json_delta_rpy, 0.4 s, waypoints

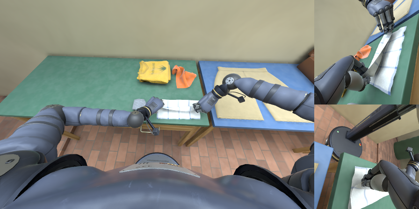R 444 -231 843, 31 23 -92, -84 52 -16, 0, tips 13 44 125, 22 52 126, 3 50 126, -12 47 122, -28 49 109. L 440 8 843, 43 -10 -90, -66 64 -39, 0, tips 14 -45 122, 21 -57 125, 4 -55 124, -13 -52 122, -28 -54 109. Base. Head 3 58. Camera 119 3 1395, 53 3 -85, 5 -100 0

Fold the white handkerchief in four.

{"right": {"position": {"x": -23.8, "y": 0.1, "z": -11.9}, "rotation": {"roll": -2.1, "pitch": -3.4, "yaw": 1.4}, "thumb": {"thumb_x": 3.5, "thumb_y": 17.2, "thumb_z": -6.1}, "index": {"index_x": -1.0, "index_y": -11.9, "index_z": -4.9}, "middle": {"middle_x": 1.3, "middle_y": -6.9, "middle_z": -3.5}, "ring": {"ring_x": 0.0, "ring_y": 0.5, "ring_z": 0.0}, "little": {"little_x": 0.1, "little_y": 0.2, "little_z": 0.0}}, "left": {"position": {"x": -23.9, "y": 0.2, "z": -12.3}, "rotation": {"roll": 1.6, "pitch": -3.5, "yaw": 0.8}, "thumb": {"thumb_x": 2.0, "thumb_y": -6.0, "thumb_z": -2.0}, "index": {"index_x": 0.1, "index_y": 5.7, "index_z": -2.1}, "middle": {"middle_x": 0.1, "middle_y": 0.6, "middle_z": -0.2}, "ring": {"ring_x": 0.0, "ring_y": -0.8, "ring_z": 0.0}, "little": {"little_x": 0.1, "little_y": 0.0, "little_z": 0.0}}, "base": {"forward": 0.1, "left": 0.0, "turn_left": 0.0}, "head": {"pan": -0.2, "tilt": 0.0}}
